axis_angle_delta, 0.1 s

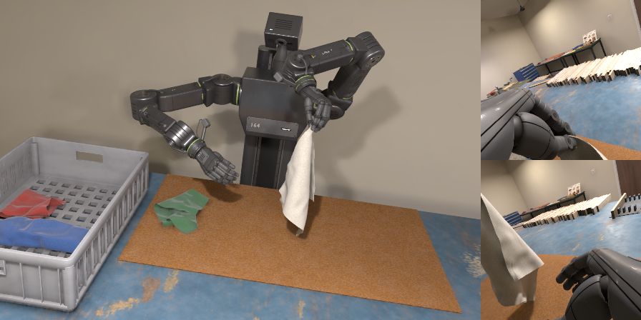R 534 -93 163, -23 85 -47, 96 26 0, 48, tips 13 9 105, 17 69 105, 3 69 106, -10 70 102, -23 71 92. L 587 119 356, 42 5 -91, -58 -75 -31, 0, tips 15 -34 105, 20 -41 105, 7 -42 107, -11 -38 102, -23 -40 92. Base. Camera 1860 22 807, -91 -7 -41, -12 99 10

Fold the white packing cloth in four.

right position: 0.0 0.0 -0.1; rotation: 0.13 0.19 -0.97 0.3; gripper: 4.8; thumb: 0.0 0.0 0.0; index: 0.0 0.0 0.0; middle: 0.0 0.0 0.0; ring: 0.0 0.0 0.0; little: 0.0 0.0 0.0
left position: 0.0 0.0 0.0; thumb: 0.0 -2.4 -1.2; index: -0.3 1.2 -0.5; middle: -0.3 0.9 -0.5; ring: 0.0 0.0 0.0; little: 0.0 -0.1 0.0
base: 0.0 0.0 0.0
